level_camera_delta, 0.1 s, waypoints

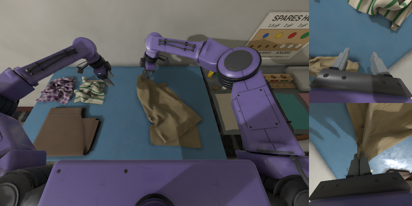R -58 499 475, -30 95 -1, 22 6 -97, 6. L -253 498 439, 17 99 3, -22 0 98, 60. Base. Head 0 60. Camera 1435, 0 87 50, 100 0 0

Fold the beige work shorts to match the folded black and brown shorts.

R520514504500500495501 L506502502 B501500500
